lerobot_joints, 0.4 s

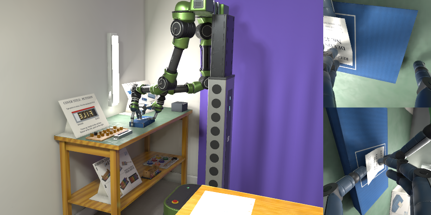R joints -36 -10 96 -5 -78 30, 461 -23 70, 77 9 -64, 63 7 77, 32, tips 0 -26 144, 12 23 147, -12 23 147. L joints -25 16 67 -26 -98 -60, 510 53 38, 2 -17 -99, -10 98 -17, 126, tips 0 75 146, 12 -75 146, -12 -75 146. Torso joints 718. Base. Camera -692 2249 618, 40 -90 -19, -91 -41 1
{"right_j1.pos": -36.0, "right_j2.pos": -9.7, "right_j3.pos": 96.4, "right_j4.pos": -5.4, "right_j5.pos": -77.6, "right_j6.pos": 30.3, "right_grip.pos": 25, "right_thumb_x.pos": 0.0, "right_thumb_y.pos": -26.1, "right_thumb_z.pos": 144.3, "right_index_x.pos": 11.5, "right_index_y.pos": 22.9, "right_index_z.pos": 146.6, "right_middle_x.pos": -11.5, "right_middle_y.pos": 23.0, "right_middle_z.pos": 146.8, "left_j1.pos": -24.9, "left_j2.pos": 16.3, "left_j3.pos": 66.5, "left_j4.pos": -26.1, "left_j5.pos": -98.5, "left_j6.pos": -59.6, "left_grip.pos": 100, "left_thumb_x.pos": 0.0, "left_thumb_y.pos": 75.0, "left_thumb_z.pos": 145.6, "left_index_x.pos": 11.5, "left_index_y.pos": -74.6, "left_index_z.pos": 146.2, "left_middle_x.pos": -11.5, "left_middle_y.pos": -74.6, "left_middle_z.pos": 146.5, "t1.pos": 718.2, "forward.pos": 0.0, "left.pos": 0.0, "turn_left.pos": 0.0}

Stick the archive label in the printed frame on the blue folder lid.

{"right_j1.pos": -36.4, "right_j2.pos": -10.7, "right_j3.pos": 98.2, "right_j4.pos": -5.3, "right_j5.pos": -79.0, "right_j6.pos": 30.6, "right_grip.pos": 33, "right_thumb_x.pos": 0.0, "right_thumb_y.pos": -35.5, "right_thumb_z.pos": 146.3, "right_index_x.pos": 11.5, "right_index_y.pos": 22.3, "right_index_z.pos": 147.0, "right_middle_x.pos": -11.5, "right_middle_y.pos": 23.1, "right_middle_z.pos": 146.8, "left_j1.pos": -25.5, "left_j2.pos": 16.9, "left_j3.pos": 64.9, "left_j4.pos": -27.0, "left_j5.pos": -98.8, "left_j6.pos": -58.5, "left_grip.pos": 93, "left_thumb_x.pos": 0.0, "left_thumb_y.pos": 74.3, "left_thumb_z.pos": 145.5, "left_index_x.pos": 11.5, "left_index_y.pos": -69.6, "left_index_z.pos": 149.2, "left_middle_x.pos": -11.5, "left_middle_y.pos": -69.7, "left_middle_z.pos": 148.6, "t1.pos": 717.7, "forward.pos": -0.2, "left.pos": 0.0, "turn_left.pos": 0.0}
